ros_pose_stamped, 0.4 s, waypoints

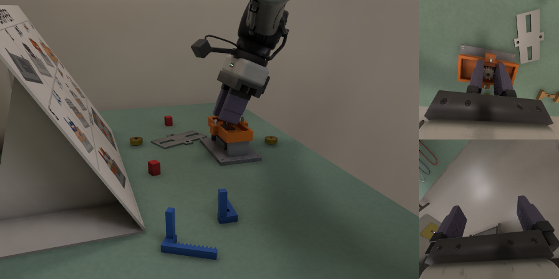R 446 68 321, -4 14 -99, 88 -46 -10, 94. L 659 396 75, 1 38 -93, 100 -3 -1, 22. Base. Camera 27 653 264, 89 -31 -33, -33 -94 1
right_pose: {position: {x: 0.4456, y: 0.0684, z: 0.3211}, orientation: {x: -0.855, y: -0.513, z: -0.019, w: 0.068}}
right_gripper: {position: 0.0940}
left_pose: {position: {x: 0.6594, y: 0.3956, z: 0.0752}, orientation: {x: -0.704, y: -0.683, z: -0.135, w: 0.136}}
left_gripper: {position: 0.0218}
base: {forward: 0.0000, left: 0.0000, turn_left: 0.000}

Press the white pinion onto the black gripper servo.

right_pose: {position: {x: 0.4456, y: 0.0682, z: 0.3211}, orientation: {x: -0.856, y: -0.513, z: -0.019, w: 0.068}}
left_pose: {position: {x: 0.6594, y: 0.3956, z: 0.0672}, orientation: {x: -0.705, y: -0.683, z: -0.135, w: 0.135}}
left_gripper: {position: 0.0012}
